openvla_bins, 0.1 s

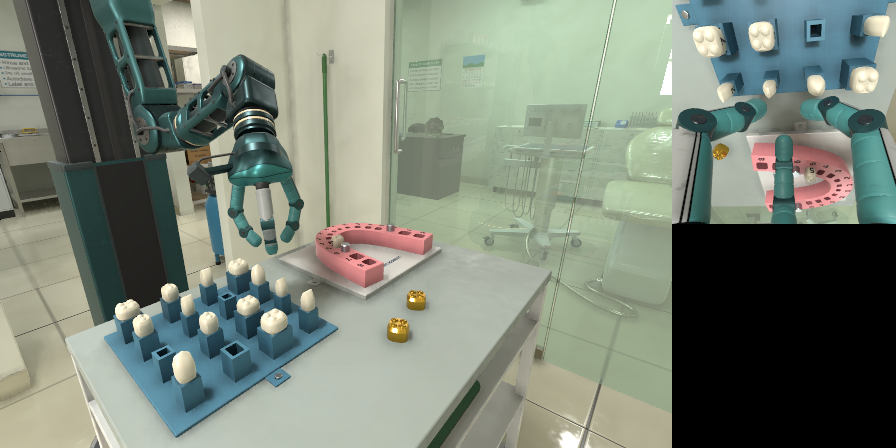R -102 23 551, 8 94 33, -20 -30 93, 37, tips 0 -27 153, 23 13 152, -23 13 153. Base. Camera 321, -2 -95 -32

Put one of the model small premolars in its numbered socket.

117 134 112 126 121 126 63 128 128 128 128 128 128 128 128 128 128 128 128
